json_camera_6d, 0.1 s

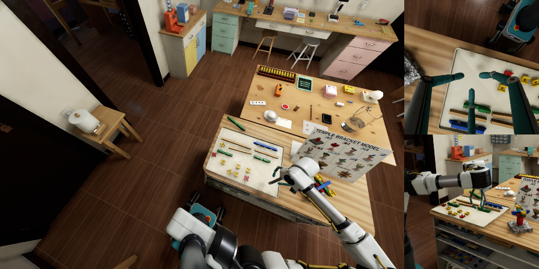R 456 290 846, 1 49 87, -80 -51 30, 43, tips 0 -28 199, 24 14 200, -24 14 199. Base. Camera 1005, -1 -48 -88
{"arm": {"position": [0.456, 0.290, 0.846], "rotation": [-0.593, 0.706, -0.387, -0.805, -0.515, 0.295], "gripper": 0.043, "thumb": [0.000, -0.028, 0.199], "index": [0.024, 0.014, 0.200], "middle": [-0.024, 0.014, 0.199]}, "base": [0.000, 0.000, 0.000]}

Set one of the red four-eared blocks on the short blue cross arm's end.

{"arm": {"position": [0.383, 0.286, 0.876], "rotation": [-0.491, 0.763, -0.420, -0.871, -0.425, 0.246], "gripper": 0.043, "thumb": [0.000, -0.028, 0.199], "index": [0.024, 0.014, 0.200], "middle": [-0.024, 0.014, 0.199]}, "base": [0.000, 0.000, 0.000]}
